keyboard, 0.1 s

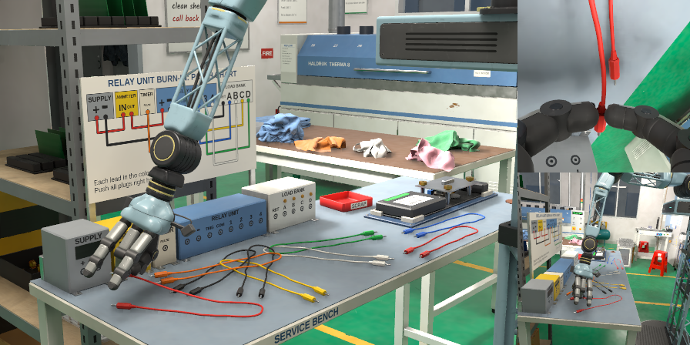R -284 507 1364, -38 90 -19, -29 -31 -90, 5, tips 0 -17 158, 30 102 173, 0 11 160, -30 102 173. Base. Camera 571, 0 21 98, 100 1 0

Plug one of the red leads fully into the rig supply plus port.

> a13 f2 w1 e6 x5 thumb 0 2 -1 index 0 -1 0 middle 0 -2 -1 ring 0 -1 0
